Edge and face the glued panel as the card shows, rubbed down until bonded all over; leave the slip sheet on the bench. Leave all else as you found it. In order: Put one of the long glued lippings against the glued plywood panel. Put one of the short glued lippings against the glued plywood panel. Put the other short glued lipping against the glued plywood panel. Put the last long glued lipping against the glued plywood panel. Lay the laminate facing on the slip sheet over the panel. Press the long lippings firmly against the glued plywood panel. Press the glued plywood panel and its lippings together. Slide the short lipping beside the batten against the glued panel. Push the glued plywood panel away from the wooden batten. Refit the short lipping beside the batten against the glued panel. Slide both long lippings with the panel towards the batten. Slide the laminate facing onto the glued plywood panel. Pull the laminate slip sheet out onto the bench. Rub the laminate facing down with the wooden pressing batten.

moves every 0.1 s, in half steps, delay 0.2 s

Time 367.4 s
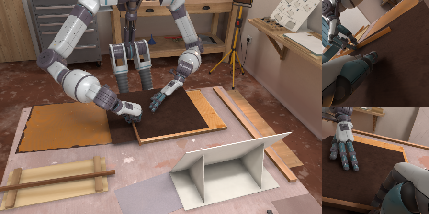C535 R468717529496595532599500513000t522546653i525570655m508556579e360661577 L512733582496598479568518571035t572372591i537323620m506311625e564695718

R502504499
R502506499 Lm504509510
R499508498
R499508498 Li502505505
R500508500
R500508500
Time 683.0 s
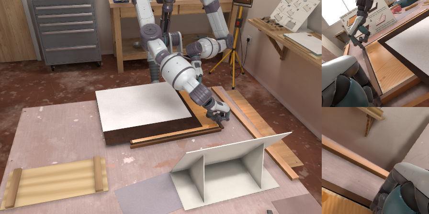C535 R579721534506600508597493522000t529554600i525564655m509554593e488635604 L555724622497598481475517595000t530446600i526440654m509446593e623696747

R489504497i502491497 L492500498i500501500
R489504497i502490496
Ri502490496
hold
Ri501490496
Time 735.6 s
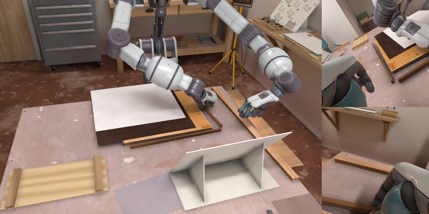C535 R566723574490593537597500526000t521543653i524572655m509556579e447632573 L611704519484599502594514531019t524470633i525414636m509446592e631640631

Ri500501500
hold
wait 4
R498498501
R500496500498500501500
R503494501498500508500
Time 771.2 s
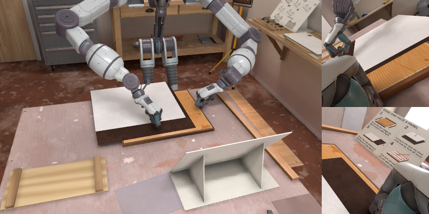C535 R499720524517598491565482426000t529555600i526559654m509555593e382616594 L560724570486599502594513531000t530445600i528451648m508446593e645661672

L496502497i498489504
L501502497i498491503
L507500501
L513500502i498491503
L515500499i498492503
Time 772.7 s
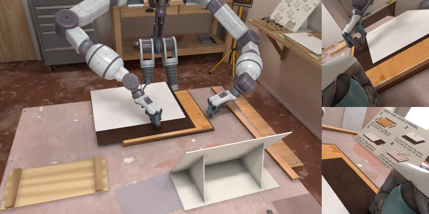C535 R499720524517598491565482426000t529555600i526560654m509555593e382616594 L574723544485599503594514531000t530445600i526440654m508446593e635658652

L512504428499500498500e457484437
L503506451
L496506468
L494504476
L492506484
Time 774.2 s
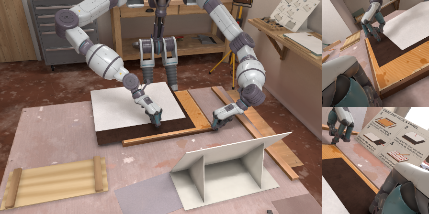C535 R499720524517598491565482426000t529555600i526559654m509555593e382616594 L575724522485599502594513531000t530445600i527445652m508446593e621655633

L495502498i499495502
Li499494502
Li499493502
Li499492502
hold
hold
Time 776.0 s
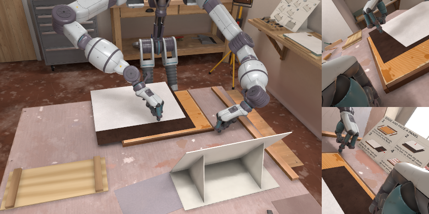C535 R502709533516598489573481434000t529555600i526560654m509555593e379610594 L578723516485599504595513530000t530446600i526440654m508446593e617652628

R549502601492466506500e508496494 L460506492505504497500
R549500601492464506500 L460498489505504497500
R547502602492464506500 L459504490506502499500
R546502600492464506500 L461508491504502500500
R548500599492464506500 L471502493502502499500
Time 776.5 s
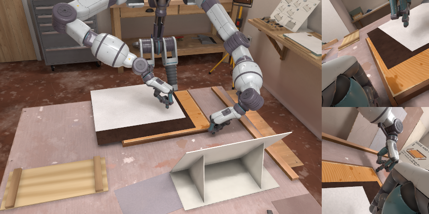C535 R514709557514598486590481460000t529555600i526560654m509555593e381609593 L568724514487599509595510528000t530446600i526441654m508446593e608650621

R548500599492464506500e535492472 L482500496502502499500
R549500601492464506500e542492468 L493502499
R549500601492466506500e547494466
R547500602492466506500e555496464
R546500600492466506500e560498464
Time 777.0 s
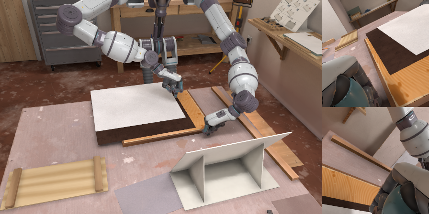C535 R528708588514597481599485496000t529555600i526560654m509555593e391608586 L564724513487599511596510527000t530446600i526440654m508446593e604649618

R537504598494470506500e555510471
R524512600496476505500e545526483
R508524600496486502500e524550498
R499526591
R492530574 L498502501
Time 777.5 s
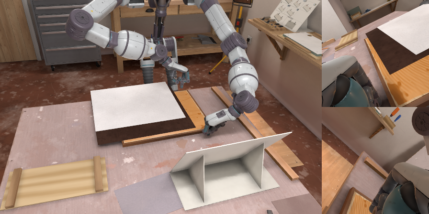C535 R534711614514596478598490518000t529555600i526560654m509555593e403614580 L564724513487599510596510527000t530446600i526441654m508446593e605649618

R492526549
R494526523
R498526505
R499524498
R499522498
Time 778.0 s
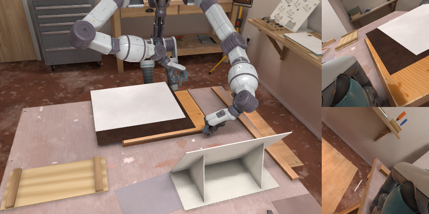C535 R533718623515596478598489518000t529555600i526560654m509555593e402626584 L564724513487599510596510527000t530446600i526441654m508446593e605649618

R499520498
R499520498
R499514498e507500496
R501508497e509496495
R502504499e504498498
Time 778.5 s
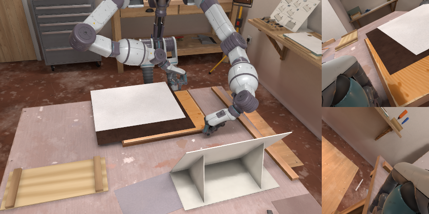C535 R533723623515596478598489518000t529555600i526560654m509555593e402629585 L563724513487599510596510527000t530446600i526441654m508446593e605650618

R499504503501500502500e501502502
R498502501
hold
hold
R500502496 L499500503
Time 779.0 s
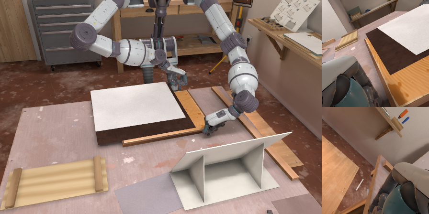C535 R533723623514597478598490518000t529555600i526560654m509555593e403629585 L563724513487599510596510527000t530446600i526441654m508446593e604649618

R502500492 L499500507
R503500489 L499502512
R505500488 L499502512
R503500489 L499502512
R504500491 L498502510
R503500489 L498502510
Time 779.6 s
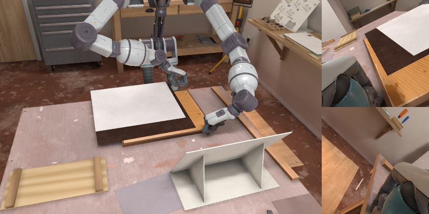C535 R533723620514597478598490518000t529555600i526560654m509555593e403628584 L563724516487599510596509527000t530446600i526441654m508446593e607651621

R506500486 L499502512i500501500
R506500481 L501502511
R507498478 L499504512i500501500e515502508
R505498475i499502501 L496504514i500503499
R506498472i499503501 L495504516
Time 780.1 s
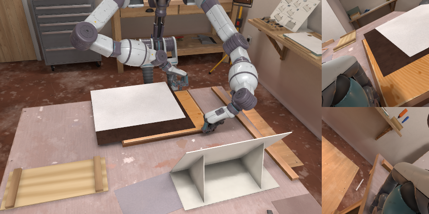C535 R534723620514597480598490518000t529554600i527557653m509555593e404627583 L563724518487599510596510527000t530446600i525438654m508446593e610652624

L495506516
Li501506498
Ri498505502 Li501507498
Ri498506502
Ri498507502 Li501508497
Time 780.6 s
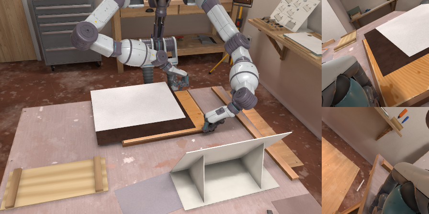C535 R535723620514597481598489518000t529554600i527556653m509555593e405626583 L564724518487599509596510528000t530445600i525436655m508446593e612652624

R506500472i497507502 Li502508497
R508500473i497508502 L497506515i502508497
R511498474 L502506517i501507498
R515498474i497509503 L508506519i501508497
R521498475 L512506518i501507498
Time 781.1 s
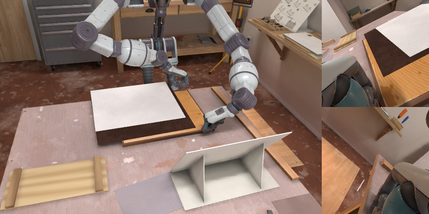C535 R535723620514597481598490518000t529554600i527556652m509555593e405626582 L563724518487599509596510528000t530446600i525438654m508446593e611652624

R523498474i496511503 L512506518i501508497
R521498475i496510503 L512506518
R521498475i496512504 L511504517i502509497
R522498477i496514505 L511504517
R522496477i495516506 L511504517
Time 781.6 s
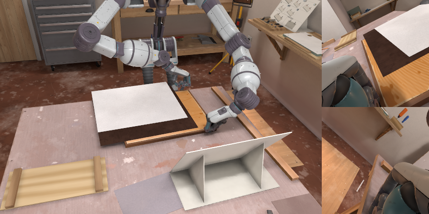C535 R538724620514597481598490518000t529554600i527552650m509555593e409628581 L567724518487599509596510528000t530446600i526439654m508446593e613652625

R522496477i495517506e519494490 L511504517i502509497
R523498479i495518506 L512504518
R524498478i495519506 L510504519
R524498478i494520506 L509504518
R524498478i494522506 L509504518i502509496
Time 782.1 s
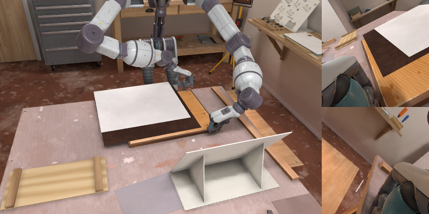C535 R543724621513597481598490518000t529554600i527552651m509555593e414629580 L572724519487599509596510528000t530446600i526440654m508446593e615652626

R523498479i494523507 L511504517
R522498477i493524506 L512504518i502509496
R524498476i493524506 L509502518i502510496
R524498476 L509504518
R522498477i493526507 L507504517
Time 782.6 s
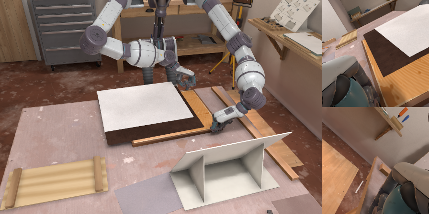C535 R546724621513597481598490518000t529555600i527553650m509555593e418630579 L575724519487599509596510528000t530445600i526438654m508446593e616651626

R516498475i494523506 L502504517
R514500475i494522505 Li502511496
R511500474 L496502518i502511496
Ri494522505 Li502510496
Ri493525505 Li502509496
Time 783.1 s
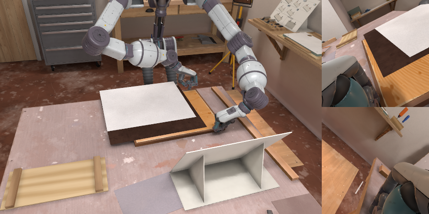C535 R549723622513597481598490518000t529554600i527556652m509555593e420631578 L577724519487599509596510528000t530446600i526441654m508446593e616651626

hold
Ri493524504 Li501507497
R509498475i493525504 L494502514
R508498477 L495502512i501506498
R507498483i493525504 L497502506
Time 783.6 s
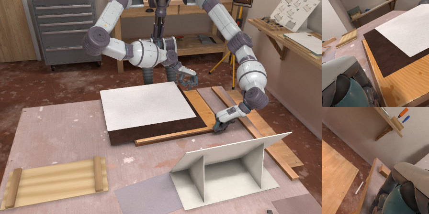C535 R548723622513597481598490518000t529554600i526558653m509555593e420631578 L578724519488599509596509528000t530447600i526442653m508446593e616651626

R505498488i493524504 L497500504
R503496496 L499498498
R502494504i494521503e499502503 L501496493
R503488505e500498500 L502488490i501504499
R501482506i495515501e497494499 L503478489
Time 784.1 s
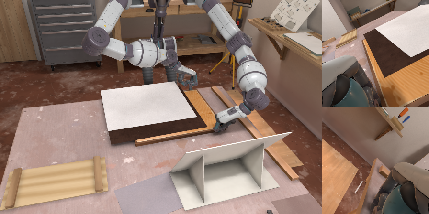C535 R548722623514597479598490518000t529555600i524573657m509555593e420632579 L578723518487599510596510527000t530447600i526443653m508446593e614650624

R498470505i496510500e497486495 L502468495i500499500
R497456504i500495499e495476491 L504454498500498500500i499498501
R496452497500504500500i502487498e489474492 L514454513499490498500
R492456489502512499500i502487497e481482499 L528462531496480497500i499498501
R481470474502522499500i502489497e461498512 L545474555493470495500i500499500e605516603
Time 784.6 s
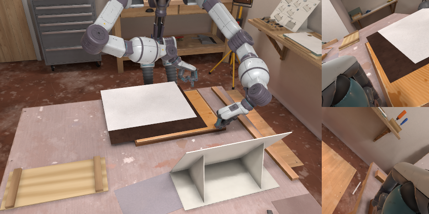C535 R547712623514597478598489516000t529555600i524569656m509555593e418627578 L580714519488599509594508532000t530446600i526441653m508446593e619647626

R471482459501532497500e447514524 L557486574490462494500e616516629
R463490447503542496500i501495499e438522533 L565488583488456495500e612508642
R456496444504546495500e441526538 L567492587488452495500i500501500
R455496438503548496500i500499500e447524537 L568490586488452495500i500502500
R455498438501550497500e454524533 L567492587490452494500i500501500
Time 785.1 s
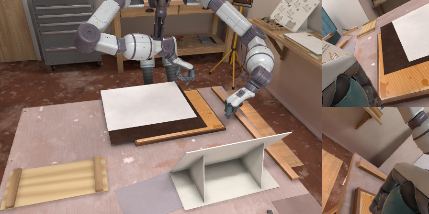C535 R540709612509597478598487485000t529555600i526561654m509555593e405630584 L595710536493600498578507562000t530445600i526440653m508446593e647649659

R455498438503550496500e462522531 L567494587490452494500
R457498437503550496500e468518526 L566494585488452495500i500499500
R457498437501550497500e476514522 L561492581490454494500
R457498437501548497500e483512518 L557492576490458494500
R458498438502546499500e485510515 L544494556492468493500
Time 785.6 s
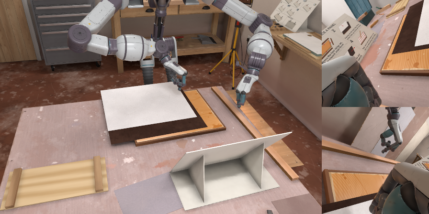C535 R528708595503598480581486443000t529555600i526560654m509555593e395634592 L613708559503599487544510589000t530446600i526440654m508446593e664641694

R462498446502544499500e492512511 L529500537495480496500i500499500
R470496457501534497500e497508506 L515498515499490498500
R480502472500522500500e499506503 L506502503499496498500
R490502485498512501500 L500502500
R499498494 L500500500500500500500
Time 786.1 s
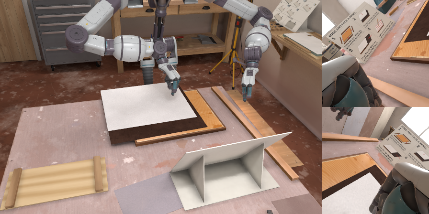C535 R519707582498598482556487419000t529555600i526560654m509555593e391636595 L620707568508598483528514595000t530446600i526441653m508446593e667637706

R500500500
R500500500500500500500
hold
hold
B499498500
B497494500
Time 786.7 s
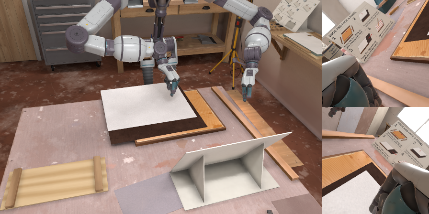C535 R518707581498598482555486417000t529555600i526560654m509555593e392636595 L620707568508598483528514595000t530446600i526441653m508446593e667637706

L500498500 B494489500
B492485500
B490481500
B488477500
B486473500
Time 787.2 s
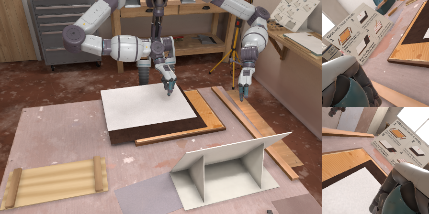C535 R512707583498598482555486418000t529555600i526560654m509555593e385636596 L614707569508598483528514595000t530446600i526441653m508446593e660637707

B484470500
B483467500
B482465499
B481464499
B480464500
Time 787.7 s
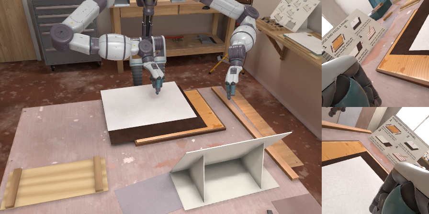C535 R491707588498598482555486417000t529555600i526560654m509555593e366636601 L593707574508598483529514595000t530446600i526441653m508446593e642637712

B480463500
B480463500
B481464500
B482465500
B483466500
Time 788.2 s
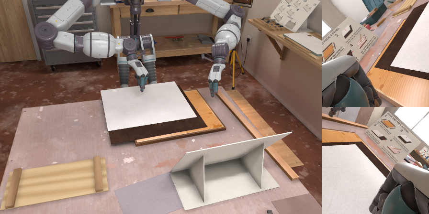C535 R471707594498598482555486417000t529555600i526560654m509555593e344636607 L573707580509598483529514595000t530446600i526441653m508446593e620637718

R502500499 B484469500
B485472500
B487476499
B489480499
B491484500
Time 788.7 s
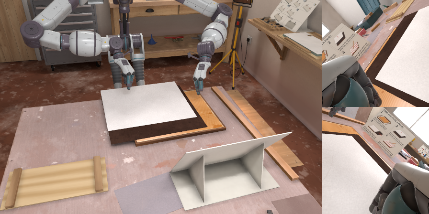C535 R451707598498598482555486417000t529555600i526560654m509555593e326636611 L553706584509598483529514595000t530446600i526441653m508446593e602637722

B493487500
B496492500
hold
hold
hold
